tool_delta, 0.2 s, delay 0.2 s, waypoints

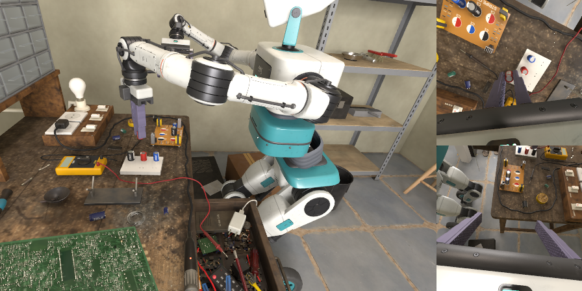R -173 320 1128, 4 79 -61, -100 0 -6, 128. L -220 397 708, 0 100 0, 62 -1 -78, 18. Base. Camera 486, 5 51 86, 100 -9 0

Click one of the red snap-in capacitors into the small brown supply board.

R501500500500500500501 L580433500501501421482 B500500500
